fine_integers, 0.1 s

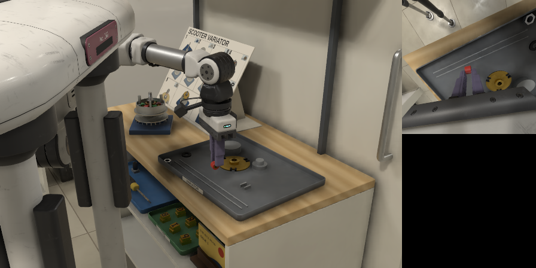R 408 -341 76, -1 -1 -100, 89 45 -1, 13. Base. Camera -541 -380 558, 91 8 -40, 8 -100 -1
40837,-34083,7580,16459,26736,-216,1285,0,0,0

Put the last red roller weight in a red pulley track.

45438,-31162,8780,18532,25399,-91,686,-1,-3,-1
